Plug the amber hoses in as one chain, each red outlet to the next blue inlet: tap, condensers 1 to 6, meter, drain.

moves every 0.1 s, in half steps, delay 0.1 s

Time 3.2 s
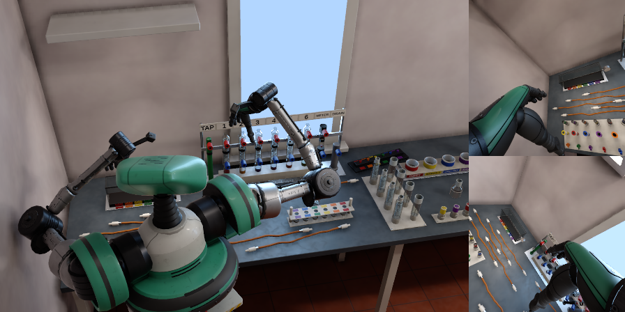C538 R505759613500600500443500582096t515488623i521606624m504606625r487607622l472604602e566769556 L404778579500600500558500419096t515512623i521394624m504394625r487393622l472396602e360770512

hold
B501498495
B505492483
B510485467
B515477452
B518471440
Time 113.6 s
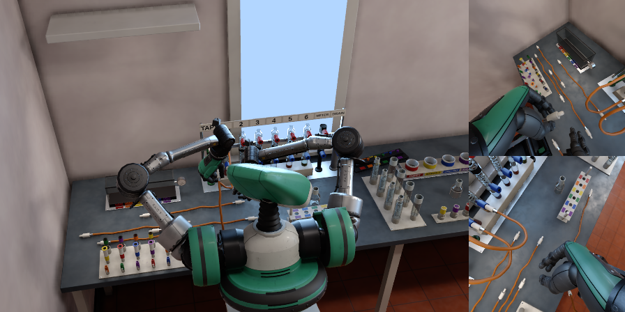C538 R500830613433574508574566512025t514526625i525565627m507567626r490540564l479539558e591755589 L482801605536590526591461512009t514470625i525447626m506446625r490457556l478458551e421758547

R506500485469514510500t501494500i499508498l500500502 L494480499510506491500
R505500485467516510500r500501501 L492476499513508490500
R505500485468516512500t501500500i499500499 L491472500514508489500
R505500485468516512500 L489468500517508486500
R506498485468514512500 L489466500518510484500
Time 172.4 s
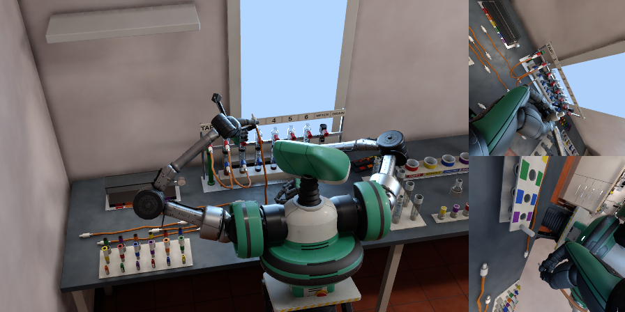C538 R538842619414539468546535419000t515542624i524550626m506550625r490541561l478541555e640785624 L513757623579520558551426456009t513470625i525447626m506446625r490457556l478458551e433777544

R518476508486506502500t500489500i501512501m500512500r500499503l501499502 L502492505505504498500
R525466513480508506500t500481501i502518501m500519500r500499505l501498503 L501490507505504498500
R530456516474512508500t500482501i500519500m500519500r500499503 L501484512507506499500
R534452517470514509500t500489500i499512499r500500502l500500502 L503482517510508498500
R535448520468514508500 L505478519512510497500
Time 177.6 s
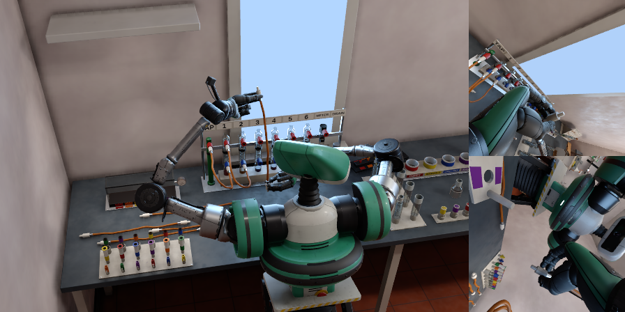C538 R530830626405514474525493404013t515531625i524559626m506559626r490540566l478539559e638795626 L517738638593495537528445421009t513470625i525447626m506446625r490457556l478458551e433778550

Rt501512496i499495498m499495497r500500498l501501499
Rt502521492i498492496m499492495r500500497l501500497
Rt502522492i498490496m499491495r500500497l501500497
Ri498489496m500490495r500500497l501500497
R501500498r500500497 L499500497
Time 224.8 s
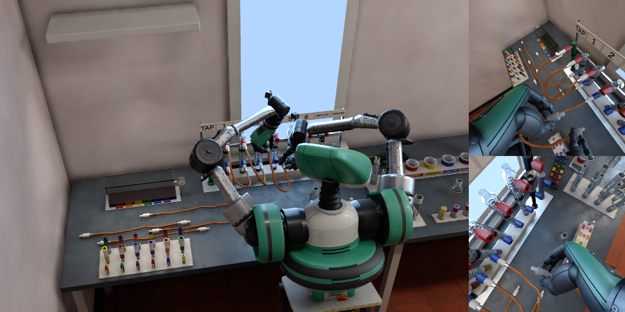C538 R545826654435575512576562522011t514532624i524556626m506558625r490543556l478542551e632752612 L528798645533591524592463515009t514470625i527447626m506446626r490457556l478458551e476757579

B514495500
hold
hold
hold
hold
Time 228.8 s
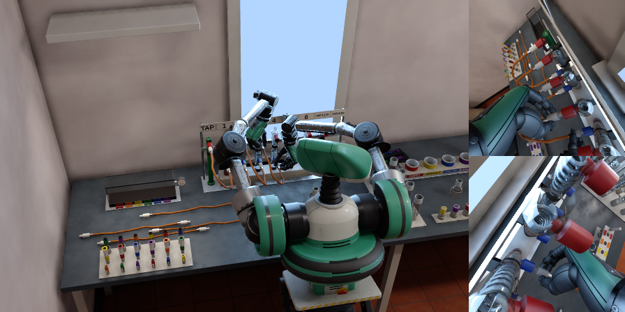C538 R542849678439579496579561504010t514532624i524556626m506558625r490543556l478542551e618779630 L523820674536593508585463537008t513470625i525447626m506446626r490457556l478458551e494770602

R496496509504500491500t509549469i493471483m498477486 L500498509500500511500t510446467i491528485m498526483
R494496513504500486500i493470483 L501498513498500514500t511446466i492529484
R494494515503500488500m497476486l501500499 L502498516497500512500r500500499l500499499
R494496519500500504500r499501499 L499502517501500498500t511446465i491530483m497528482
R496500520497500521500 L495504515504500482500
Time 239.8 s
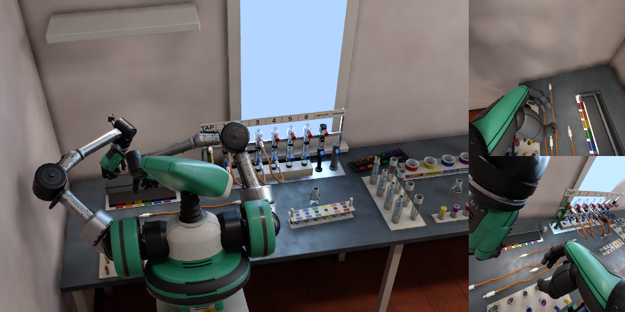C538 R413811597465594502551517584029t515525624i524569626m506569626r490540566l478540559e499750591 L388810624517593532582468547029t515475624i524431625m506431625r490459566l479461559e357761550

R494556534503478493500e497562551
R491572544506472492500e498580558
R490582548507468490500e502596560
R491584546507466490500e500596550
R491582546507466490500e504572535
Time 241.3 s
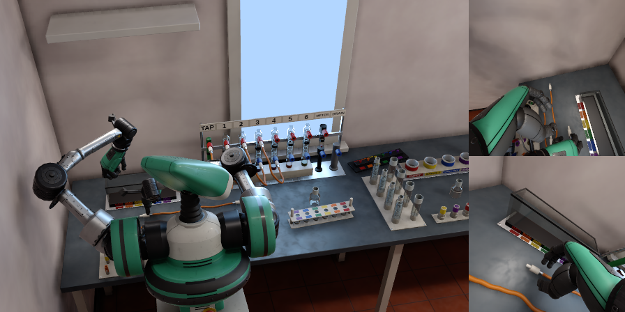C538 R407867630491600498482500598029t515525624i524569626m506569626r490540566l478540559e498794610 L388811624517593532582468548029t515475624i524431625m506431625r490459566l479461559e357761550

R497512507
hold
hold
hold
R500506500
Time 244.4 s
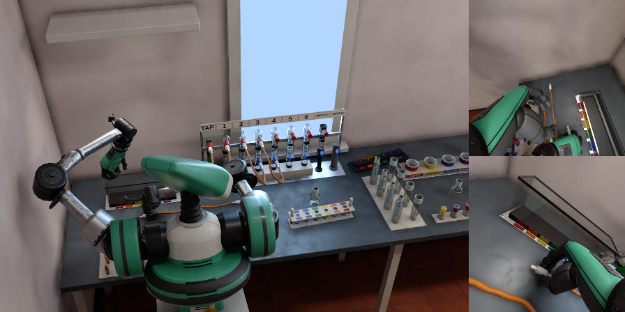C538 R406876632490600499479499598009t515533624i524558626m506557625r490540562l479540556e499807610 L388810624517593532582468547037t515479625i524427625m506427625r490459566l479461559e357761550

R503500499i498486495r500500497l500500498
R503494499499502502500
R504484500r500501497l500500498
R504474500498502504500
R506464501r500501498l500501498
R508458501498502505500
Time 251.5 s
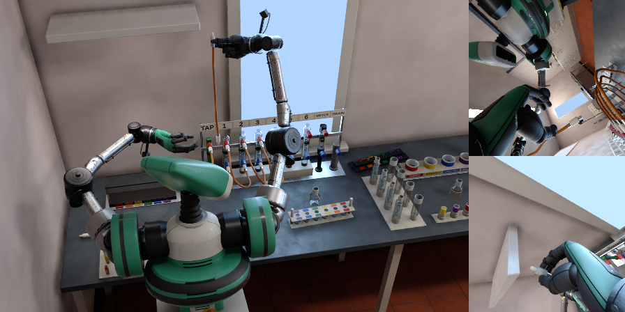C538 R481703673400496501498555584009t515533625i523557626m506557625r489543556l478542551e539761601 L460790646593500536464503593037t515479625i524427625m506427625r490459566l479461559e372788580

L561512529496500498500
L555510524496500498500
L544508519496498498500
L535504515
L530500511
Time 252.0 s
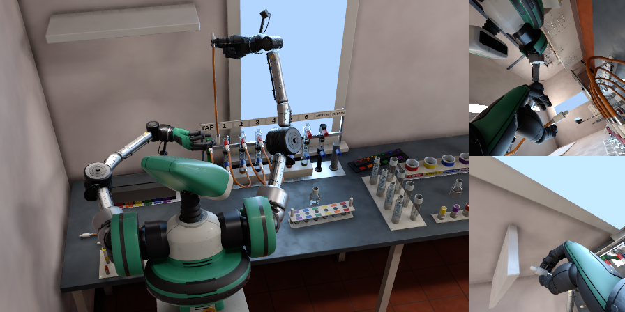C538 R481704673400496501498555584009t515533625i523557626m506557625r489543556l478542551e539761601 L474793653593501536464507593037t515479625i524427625m506427625r490459566l479461559e383790587

L526498509
L519500506
Rt505521493m500492497 L512500503
L504498502
hold
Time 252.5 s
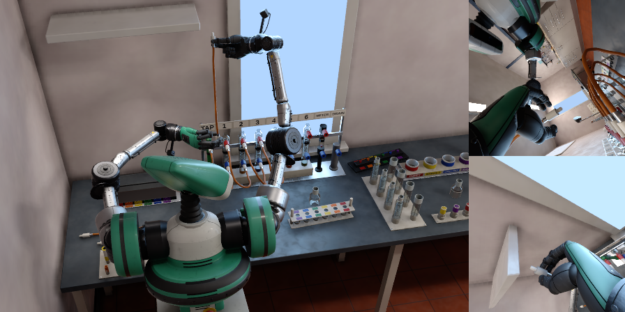C538 R481703673400496501498555584009t515533625i523557626m506557625r489543556l478542551e539761601 L479793655593501536464507593037t515479625i524427625m506427625r490459566l479461559e387791589

hold
hold
hold
L499500497499500497500t500496500i500502500m500502500
L497502497500500496500t500494500i500505500m500505500
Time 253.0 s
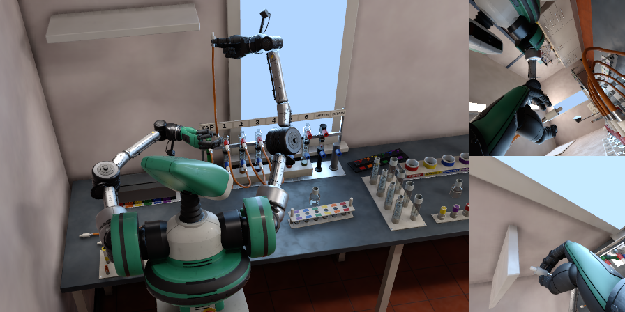C538 R481703673400496501498555584009t515532625i523556626m506557625r489543556l478542551e539761601 L479793655593500536464507593036t515478625i524428625m506428625r490459566l479461559e387791589

Lt500494500m500505500
L496502498499500497500t500495500i500505500m500505500
Lt500495500i500505500m500505500
Lt500496500i500505500m500505500
Lt500496500i500505500m500505500
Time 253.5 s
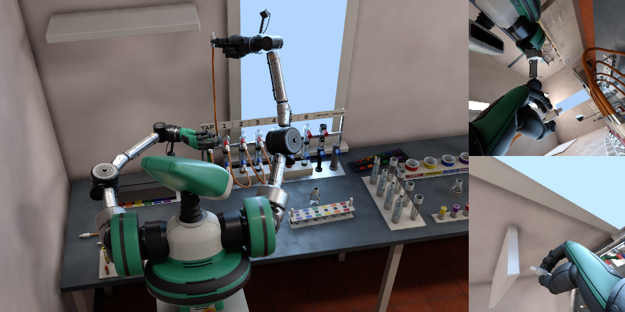C538 R481703673400496501498555584009t515532625i523556626m506557625r489543556l478542551e539761601 L479794655593498536464509593020t515470625i524435625m506435625r490459566l479461559e386792588

Lt500495500i500505500m500505500
Lt500495500i500505500m500505500
Lt499500500i500501500m500505500
Lt500497499i499502499m500501499
Lt501489496i499505498m500503497r500500498l500500499
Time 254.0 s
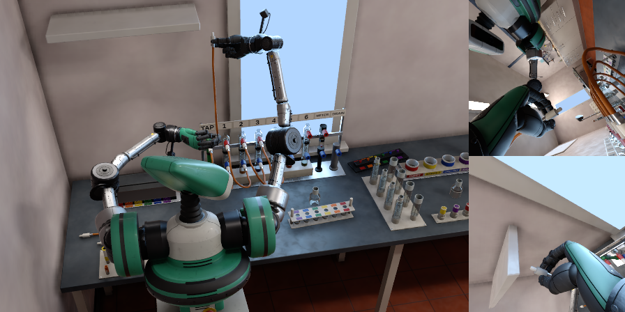C538 R481703673400496501498555584009t515532625i523556626m506557625r489543556l478542551e539761601 L479794655593498536464509593012t515468625i524440626m506442626r490459566l479461559e386792588

Lt501488497m500503498
Lt500497500i500501500m500502500r500500499
Lt500503501i500499500m500500501r500500501l500500501
Lt500504500i500498500m500499500
Lt500504500i500497500m500498500r500500501
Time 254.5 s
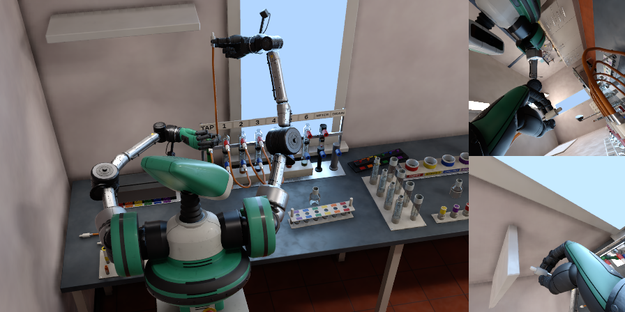C538 R481703673400496501498555584009t515532625i523556626m506557625r489543556l478542551e539761601 L479794655593498536464509593014t515469625i524439625m506441626r490459566l478461559e386792588

Lt500503500i500497500m500497500
Lt500505500i500495500m500493500
Lt500509500i500491500m500489500
Lt500508499i500491500m500490500
hold
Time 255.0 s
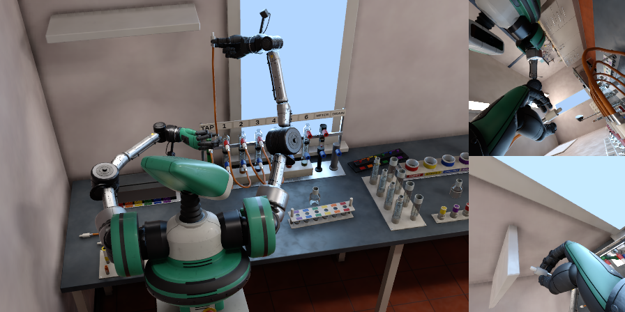C538 R481703673400496501498555584009t515532625i523556626m506557625r489543556l478542551e539761601 L479794655593498536464509593034t515478625i524429625m506429626r490459566l478461560e386792588

Lt500501500
hold
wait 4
L497498497t500493500i500505500m500506500
L495498496499500502500
Lt500493500i500505500m500506500
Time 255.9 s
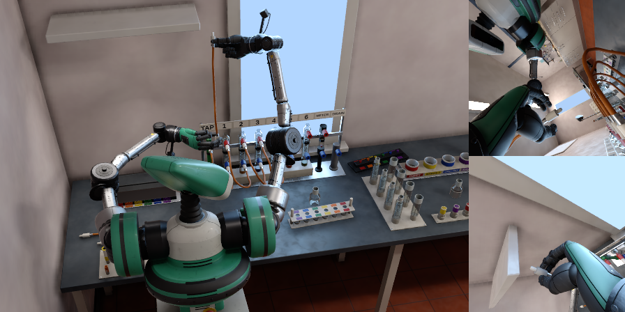C538 R481703673400496501498555584009t515532625i523556626m506557625r489543556l478542551e539761601 L478794654593499536464509593028t515474625i524431625m506431626r490459566l478461560e386792588

L498500499t500494500i500505500m500506500
Lt500495500i500505500m500506500
Lt500494500i500505500m500506500
Lt500494500i500506500m500506500
Lt500494500i500506500m500506500
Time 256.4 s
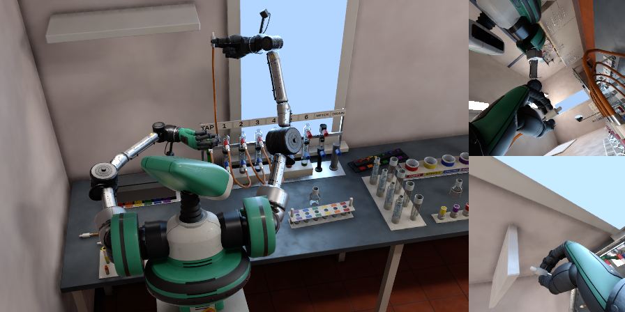C538 R481703673400496501498555584009t515532625i523556626m506557625r489543556l478542551e539761601 L478794654593499536464509593013t515467625i524438626m506439626r490459566l478461560e386792588

Lt500497499i499502500m500502499
Lt501489496i499503498m500505497r500500499l500500499
Lt502480493i498507497m499508495r500500497l501500497
Lt503476490i498510496m499511494
Lt502477491m499511495r500500497l501499497
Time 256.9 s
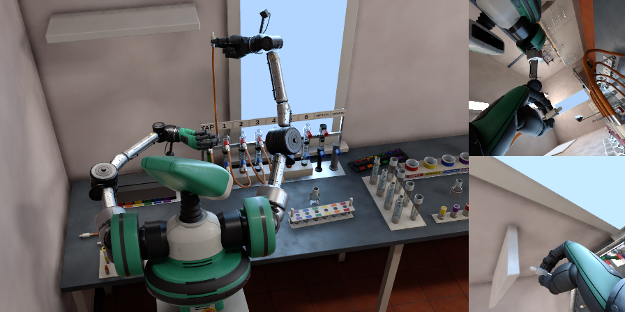C538 R481703673400496501498555584009t515532625i523556626m506557625r489543556l478542551e539761601 L478794654593499536464509593010t515465625i524439625m506441625r490460564l479461557e386792588

Li498511496r500500497
R501500498499500502500 L496498498501502503500t502479492l500500498
R507504499497504503500 L489500495501502507500r500500497l500500498
R514510498494508504500 L481502494505504513500
R524518495490512507500 L466502492508506521500r499500497l500499498e492466492
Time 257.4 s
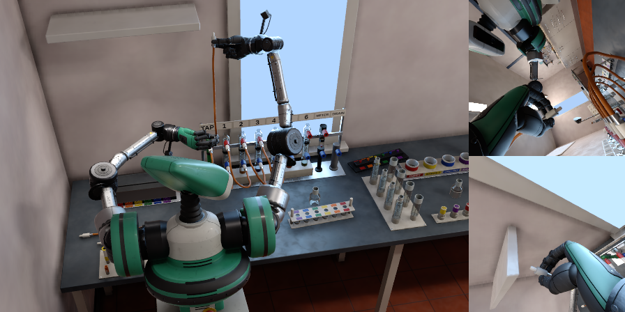C538 R482704673400494503499556583009t515532625i523556626m506557625r489543556l478542551e542763601 L476794654594503535465506594009t515464624i523439625m506441625r491460559l479460554e385790588

R532524492489516510500 L455502489511508529500
R536530492488520512500 L449504486511510533500
R534530491486520511500 L448504484511512535500r500499499l500499498
R532532492484518511500 L448502484512510536500
R532534492485518509500 L450498485512508536500
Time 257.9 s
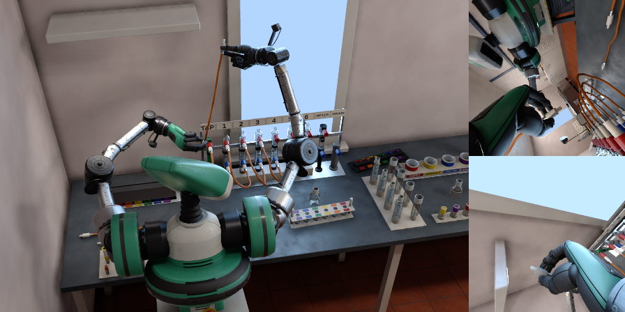C538 R491712671403485521506566575009t515532625i523556626m506557625r489543556l478542551e556774600 L463796650592527528474486596009t515464624i523439625m505441625r490459557l478459551e383780584

R530536491483516508500e546522481 L452496485512508536500r500499499
R530538491482514505500 L454494486512508536500
R530536491481514505500 L456490485512508536500
R529542493481514503500 L459492484513508534500
R526540492481514503500 L460490487515506535500
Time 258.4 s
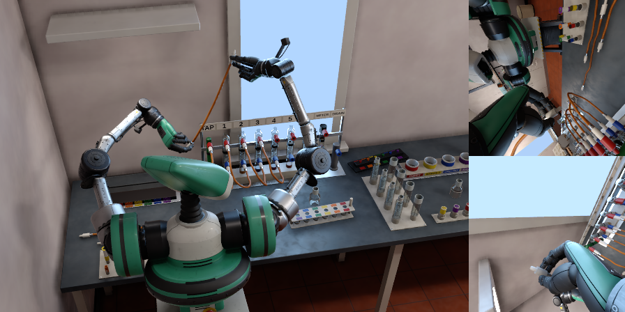C538 R499722670408484537512577562009t515532625i523556626m506557626r489543556l478542551e566780595 L451796646582551527488469594009t515465624i523439625m505441625r490458556l478458551e382769580

R523544493479512502500 L463488486515506535500
R522546490480510500500 L465484485517506536500
R520550489478510499500 L467480485518508534500t500478492m500509496r500499499
R517552490477510498500 L469478486518508534500
R515552491477508497500 L472480485518506534500e509456469
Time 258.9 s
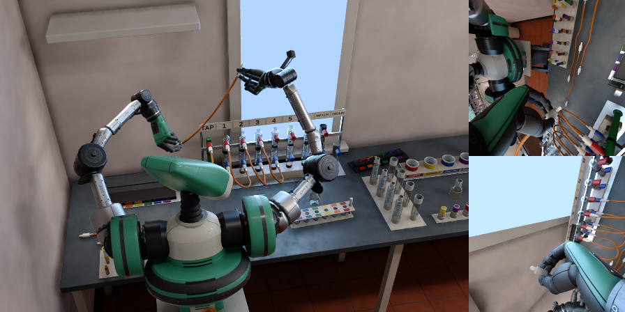C538 R504735668413491549516588545009t515532625i523556626m506557626r489543556l478542551e572784591 L441792643564569533506453588009t515465625i523439625m506442625r490457556l478458551e383759574

R513554490477506497500 L473478486520508533500
R509556489476506496500 L476476485521510531500
R507558488476504494500 L478474486522510529500
R501560487477502492500 L480476487522510529500
R501562487475502491500 L482474486522512529500
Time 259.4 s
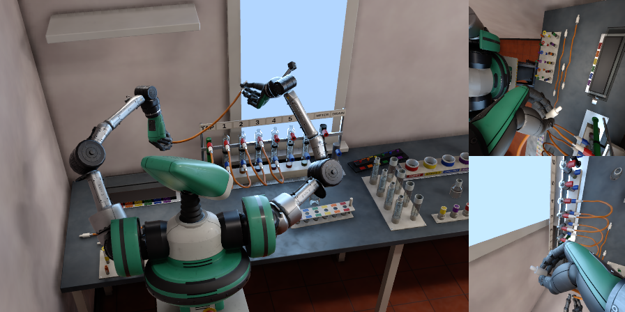C538 R507751666415505553522594525009t515532625i523556626m506557626r489543556l478542551e575787589 L434787640547577543527441576009t515465625i523439625m506442625r490457556l478458551e384749566

R499564488474500489500 L486474487523514528500
R494564489477498488500 L490474489524514526500
R489566486477496488500 L492474488522516525500e494486478
R483568484476492485500 L497474488522520525500e493492482
R479568484477490483500e492502508 L500476489521522522500e491496485
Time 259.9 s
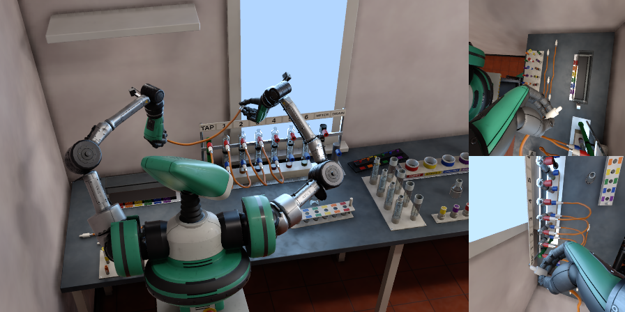C538 R505769662416525548532595505009t515532625i523556626m506557625r489543556l478542551e575789589 L431781637535577554551436557009t515465625i523439625m506441625r490457556l478458551e383744559

R472572483479488482500 L506476492519522521500e492496488
R469570482482488481500 L510478491517524521500e496494489
R459572480484484478500 L517480492515526520500e502492490
R452572479485480474500t503521493m499492496 L521484492511528520500e503498499
R446568478490478474500 L525488493507530518500e503504508
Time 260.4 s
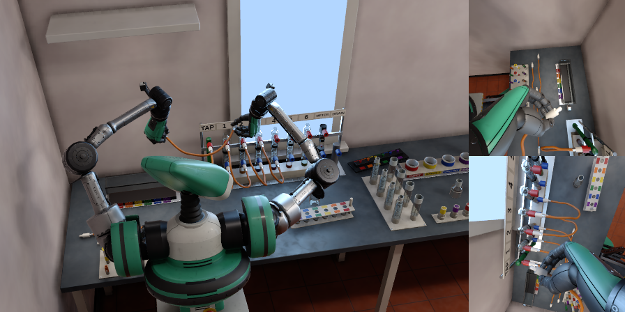C538 R495789657418548531549587496009t515532625i523556626m506556625r489543556l478542551e571790594 L434775635534575557573441534009t514465625i523440625m506441625r490457556l478458551e382743557

R442564477496478474500 L528496497505528518500
R437558474503476473500 L532502497499526517500
R435548474509476474500 L537506496495526515500
R436540472515478476500 L537516496492522514500
R438534473520482478500 L534522497490518513500
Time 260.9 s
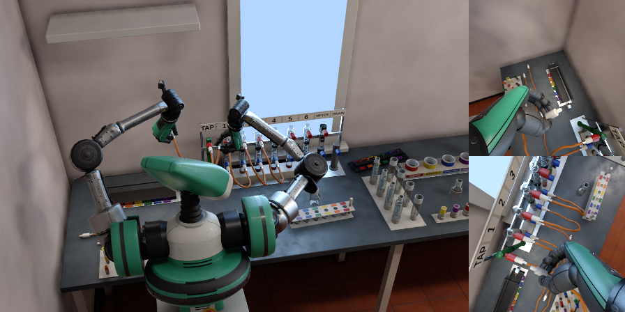C538 R479805651426565517567573511009t514532625i523556626m506556625r489543556l478542551e562791601 L443777633535580548587453515009t513465625i523440625m506441626r490457556l478458551e388743560

R440526473524484480500 L534526497487516514500i499509497m500511495
R445518476524486484500 L532528497486514511500
R458512481520490489500 L525522498490510509500
R474508489512494492500 L516514498494506504500
R487502494 L507506499497502501500
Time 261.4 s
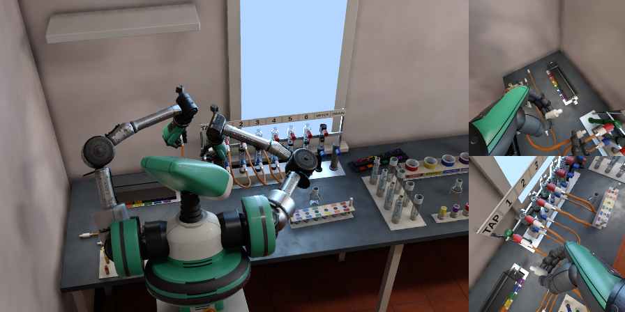C538 R467810646433571522574560530009t514532625i523556626m506556625r489543556l478542551e555790605 L450783633531588537593463509009t512465625i524441624m507440626r490457556l478458551e395744565

Lt504477491i499507498
hold
hold
Lt505478492 B500499500
Lt505480493i498506498m499510496 B500495500
Lt505483494i498505498m499509496 B500489500
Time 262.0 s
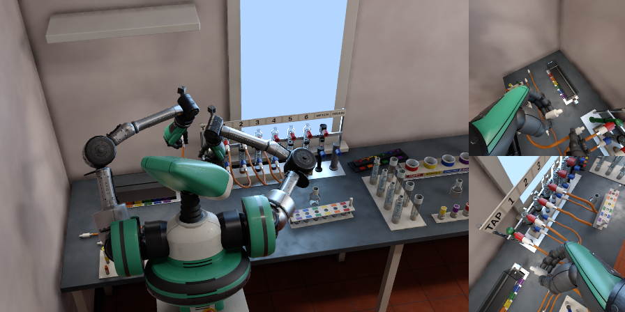C538 R467810645434572522574559531009t514532625i523556626m506556625r489543556l478542551e555790605 L450783633531588537593463509009t513465625i524441625m507440626r490457556l478458551e395744565

Lt505481493i498506498m499510496 B500482500
Lt505479492i499508498m499511495 B500475500
Lt505477491i499508497 B500468500
Lm499512495 B500462500
Lt505478492i498508497m500511495 B499457500
